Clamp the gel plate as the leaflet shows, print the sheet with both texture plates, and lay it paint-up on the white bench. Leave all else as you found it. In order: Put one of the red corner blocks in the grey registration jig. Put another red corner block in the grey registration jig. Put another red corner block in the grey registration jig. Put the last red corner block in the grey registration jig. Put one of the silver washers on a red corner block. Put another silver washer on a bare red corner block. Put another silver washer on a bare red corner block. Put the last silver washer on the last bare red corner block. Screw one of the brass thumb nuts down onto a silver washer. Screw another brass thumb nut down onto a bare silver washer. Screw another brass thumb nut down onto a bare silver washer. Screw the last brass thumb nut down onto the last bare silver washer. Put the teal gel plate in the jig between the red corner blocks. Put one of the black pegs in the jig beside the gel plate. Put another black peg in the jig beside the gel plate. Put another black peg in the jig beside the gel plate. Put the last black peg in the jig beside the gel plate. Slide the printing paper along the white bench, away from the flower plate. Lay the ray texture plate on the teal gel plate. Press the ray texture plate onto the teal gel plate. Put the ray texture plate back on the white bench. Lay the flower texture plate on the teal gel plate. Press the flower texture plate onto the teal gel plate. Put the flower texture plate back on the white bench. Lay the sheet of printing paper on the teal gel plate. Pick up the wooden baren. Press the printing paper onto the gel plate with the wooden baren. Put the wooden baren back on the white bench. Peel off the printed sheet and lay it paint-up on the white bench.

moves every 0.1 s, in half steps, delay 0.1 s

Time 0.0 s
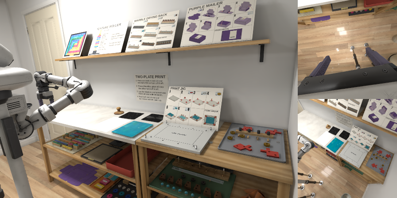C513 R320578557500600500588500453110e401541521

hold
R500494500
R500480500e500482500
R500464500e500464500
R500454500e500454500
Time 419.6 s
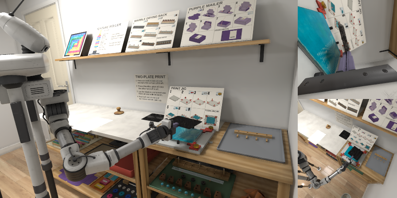C513 R534601509568509573511401501001e420595414

R488496525498518504500
R488498520500518506500e548332501
R491498517500520506500
R492498521498522507500e544388538
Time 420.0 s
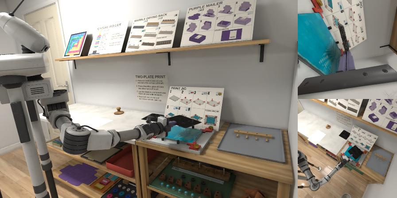C513 R532600512575511565515401500001e430562413

R486496535496534510500e558378566
R479496548495548513500e571380595
R473494553494558514500
R467496562494566517500e582470624
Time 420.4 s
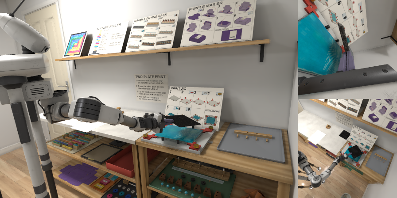C513 R529599520590518540521402497001e443539431

R460496568494574522500e585508635
R453498572492578524500e584526663
R447496575492580524500e571522690
R443496579492582524500e549520705
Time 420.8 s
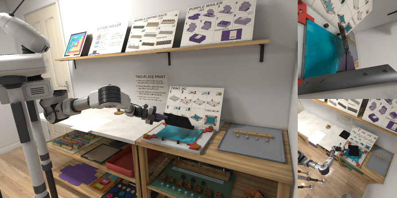C513 R518598535592535481532406486001e460542464

R443494577492576521500e521504699
R461496551497548514500e501492632
R484496521500518506500e497496549
R499500501501504501500
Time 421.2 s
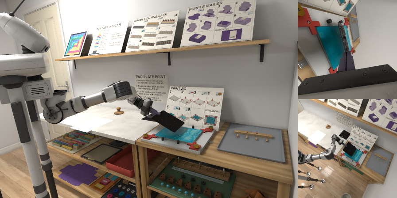C513 R510597546575542449535409477001e462541491

hold
hold
hold
hold
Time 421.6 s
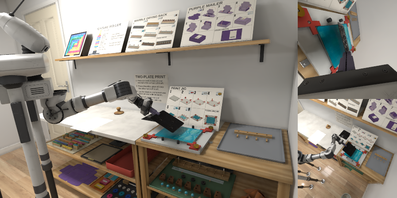C513 R510597546575542449535409476001e462542491

R499512501e500500506
R498524504e498498513
R498530504e498500516
R498528504e498500516
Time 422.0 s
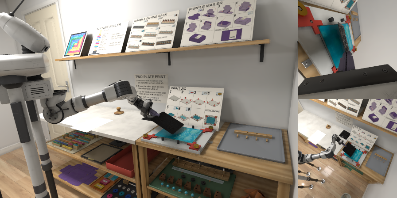C513 R510601547575542449535409476001e462542493

R497528503500498500500
R497526503500498500539
R499518501
hold
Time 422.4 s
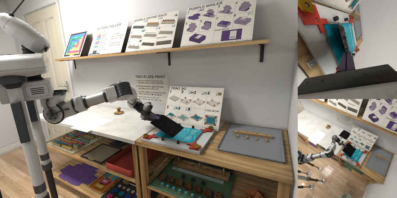C513 R509606547575542449535409477001e462543495

hold
hold
hold
hold
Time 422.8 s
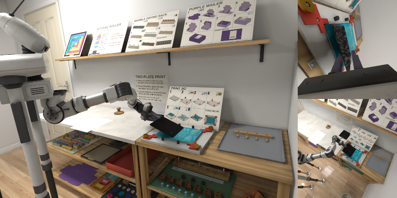C513 R510606547575542449535409477040e462544495

hold
R500502500501500501500
R499516501507500510500
R497530503512502519500
R497536503516502523500
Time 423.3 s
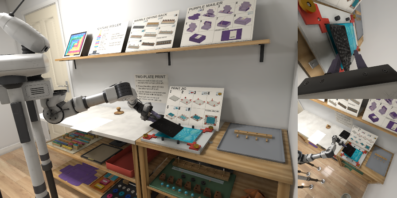C513 R509608547573547451540412474040e463546493

R497536503518502524500
R496534501519500529500e504512466
R499532501522500532500
R499530501523500533500
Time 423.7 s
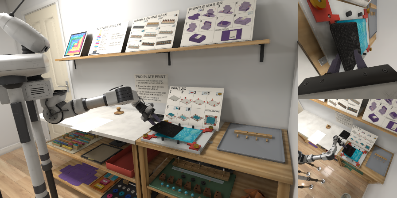C513 R509616548561567458555426462040e464549486

R496528501522500532500
R490516507514500520500
R484506510507500507517
R480498514
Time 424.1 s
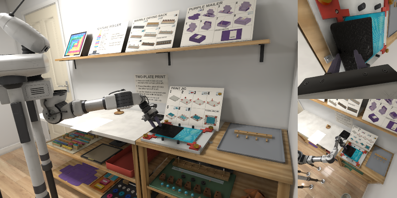C513 R507621549547582467567442454040e464553481

R483494511503500506500
R493476507515500522500
R511460495526500539500e497498453
R543472473530500543500e496510443
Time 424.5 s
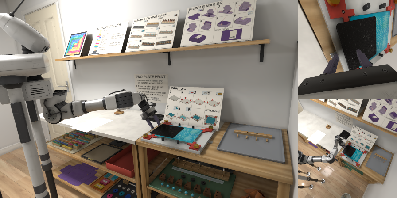C513 R505616550534591476575458449057e464553477

R570498452530500543500e497528450
R583512442530500543500
R579510444526500539500
R547506466516500523500
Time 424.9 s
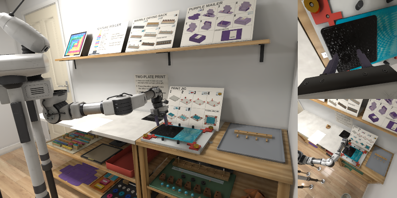C513 R519616541507600495582491444057e463560470

R517504489
hold
hold
R500500500500500500500
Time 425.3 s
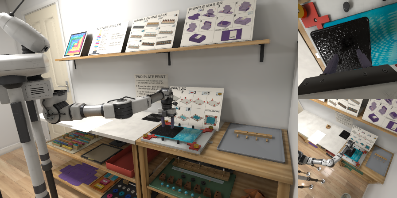C513 R523617538500600500582500443057e463561470

hold
hold
hold
R497520500
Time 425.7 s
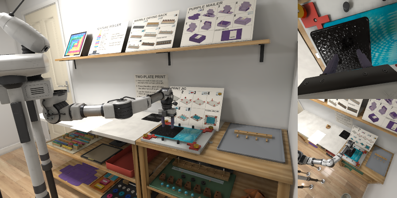C513 R523617538500600500582500443057e464561470

R494538500
R497538500
R500524500
hold
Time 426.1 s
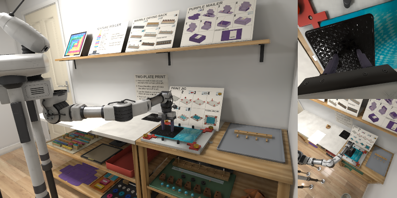C513 R523622538500600500582500443057e463564470

R500514500
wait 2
R500516500
R500514500
R500500500
R497488494
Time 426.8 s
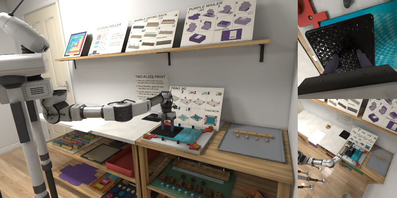C513 R523622538500600500582500443057e463565470

R484484474e494482464
R468490455
R477512464
R490530487
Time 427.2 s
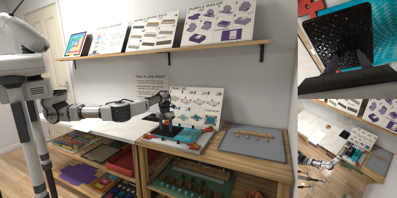C513 R518621531501600500582500443057e461563461

R500524500
R500514500
R500500500
R497486497
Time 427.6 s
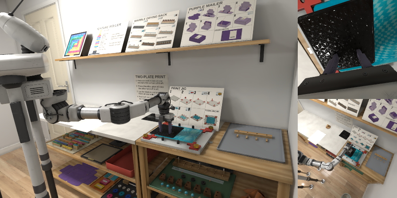C513 R518622531500600500582500443057e461564461

R482484476
R471490456e484490446
R478512466
R492528488
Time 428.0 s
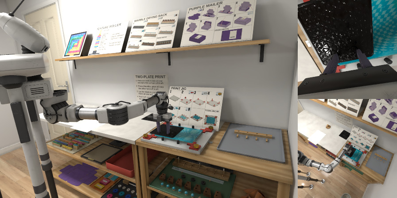C513 R514621525501600500582499443057e459563453

R497526500
R500512500
R500500500
R503486497
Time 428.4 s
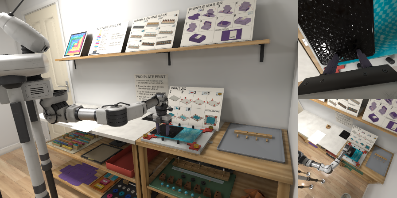C513 R514622525500600500582500443057e459564453

R524484482
R545492468
R536514477
R514530492e501506501
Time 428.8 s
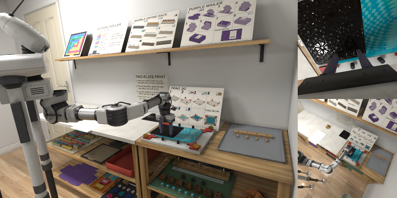C513 R520622520500600500582500443057e459564453

R501522501e500502503
R500514500
R500500500
R504486504
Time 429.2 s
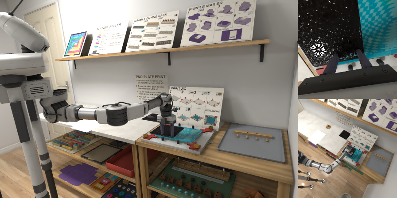C513 R520622520500600500582500443057e459563453

R518484524
R529492544
R523516536
R510530516
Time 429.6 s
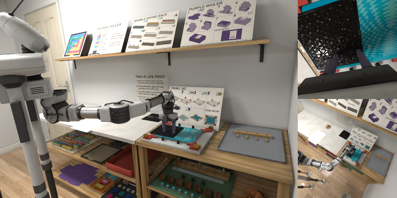C513 R525622527500600500583500444057e462564462

R501522501
R500518500
hold
hold
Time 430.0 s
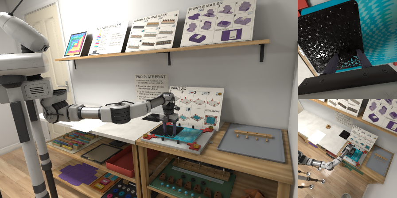C513 R525622527500600500582500443057e462564462

R500500500
R503486503
R518484524e509484533
R529492544
R523516536
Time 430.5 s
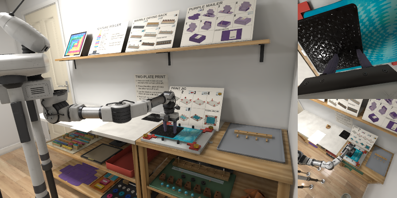C513 R527620531500600500582500443057e463562469

R508532514
R501522499499500499500
R501516499
R500502497
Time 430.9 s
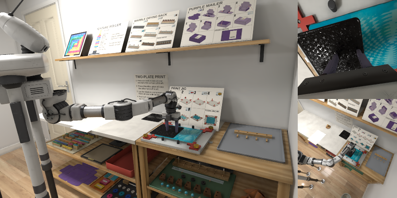C513 R529622534500600500582500443057e464564471

R503488503
R518486524
R530492543
R523516536
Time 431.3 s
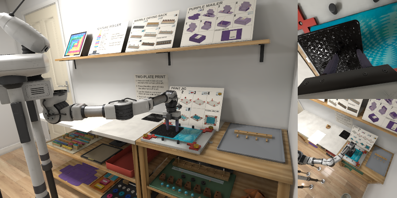C513 R532620537500600500583500443057e465563479

R510530513
R501522499
R501516499
R501502499e500492497
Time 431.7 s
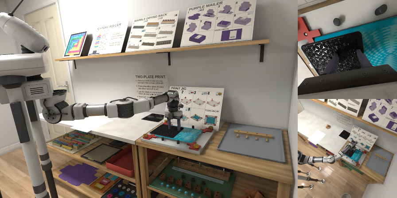C513 R534622540500600500583500444057e465564482

R503490503
R519486523
R530494543
R523516536
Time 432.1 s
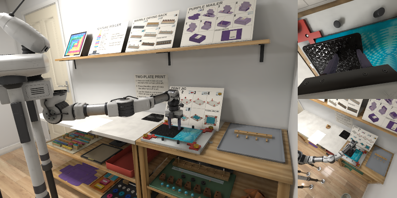C513 R536620544500600500582500443057e464563491

R508530514
R503522500
R501518499
R501504499
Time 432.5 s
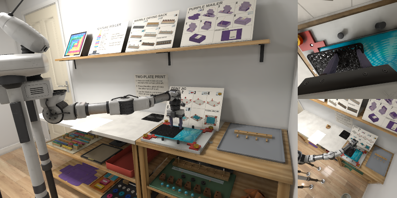C513 R538622547500600500583500444057e464564495

R497490503
R477486516
R457492530e503492472
R464514523e502502479
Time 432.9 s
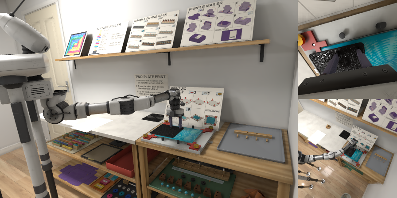C513 R533620550501600500583499444057e464563491

R487530510e500512494
R499524501
R500518500
R500504500
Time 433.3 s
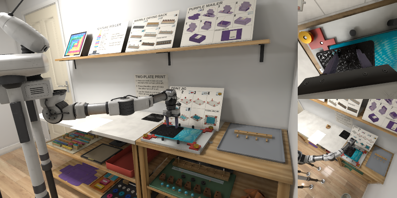C513 R532622551501600500582500443057e465564490

R499488496
R484486474
R470492454
R477514464
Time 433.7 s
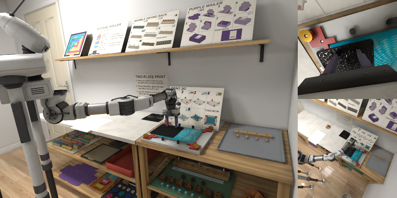C513 R528620546501600499582499443057e465563482

R490528487e498508477
R499524501
hold
hold
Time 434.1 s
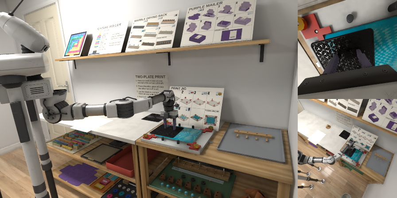C513 R527622545501600500582499443056e465564479

R484494507492500491460
R466472511485498478460
R447468517477498464460
R436478520471500456500e497450494
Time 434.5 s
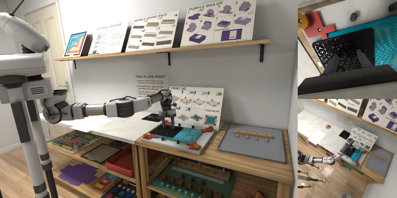C513 R521618547516598490581482445041e464559475

R427492525468500455472e498452518
R427494525468498455500e499458540
R427492525467498454500
R430490522470500457500
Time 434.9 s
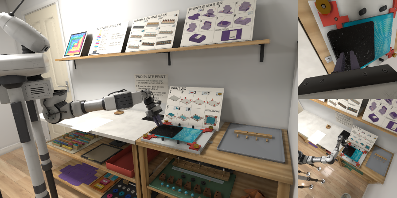C513 R505617552548582469568443455013e464550482

R457494516482500473500
R486498505
R499500499
hold
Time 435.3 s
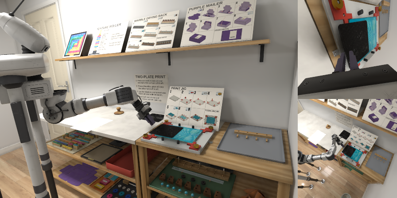C513 R500616553557573463561432459013e464548488

hold
hold
hold
R503514497499502501500
R506526494
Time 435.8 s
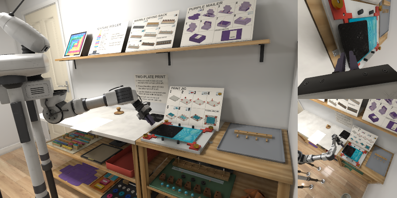C513 R500616553557573462561432459013e464549489

R510528493
R510522493
R510518493
R509514495e500500500
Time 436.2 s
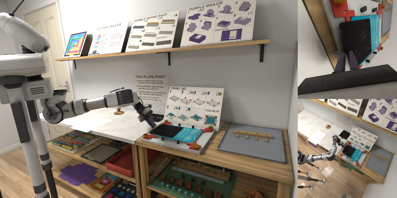C513 R502622552556573461561432459013e464552488

R509508495
R509500495499500499500
R509486495493500490500
R509470495486500480500
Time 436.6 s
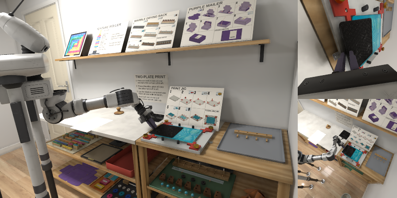C513 R503622551557573461561431460014e464551489

R504458496485500478500
R506450497486500480500
R512448492492500486500
R513448490e493464496
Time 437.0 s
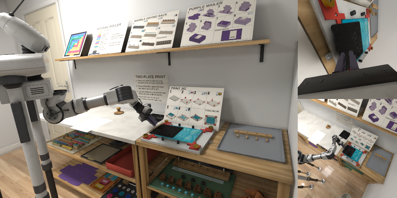C513 R505611550567558454549419468013e463546492

R516448488
R519450488500500503500
R524450485505500509500
R529450481511500514500
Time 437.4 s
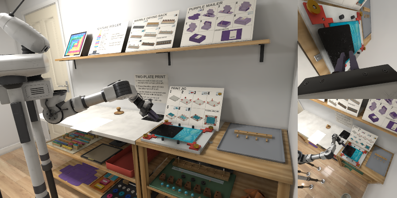C513 R509600547566561455551421467013e462539487

R535450475514502520500
R537452475515502524500e491476456
R540456475518500524500e492484457
R542462471518500524487e494492459
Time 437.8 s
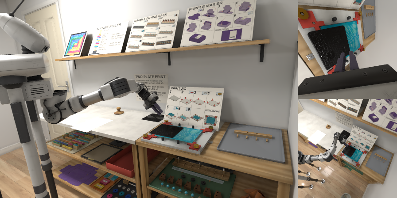C513 R516591543556574461561432459013e460535478

R546476467518500527500
R547488469516500526500
R530496479512500516500
hold
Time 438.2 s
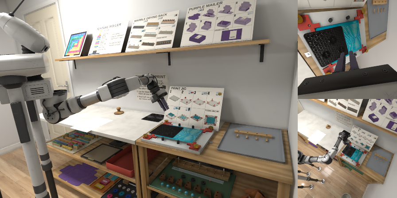C513 R525587536540588472572452451000e460537472

hold
hold
hold
hold
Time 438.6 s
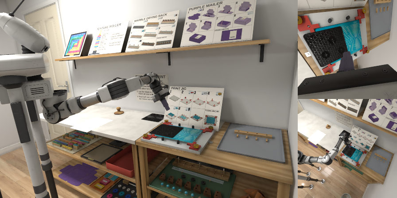C513 R525586536540587473572452451000e460537472

R500500500
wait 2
R480522514496500496513
R460546527493500490500
R451556536492500488500
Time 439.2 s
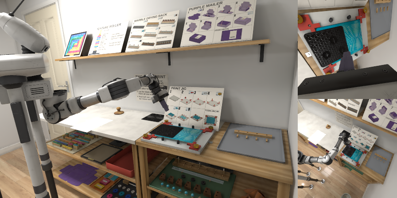C513 R521591539543585470571448452000e461538473

R451556533493500490500e507512524
R451556533493500490500
R451554533493500490500
R453554534493500490500
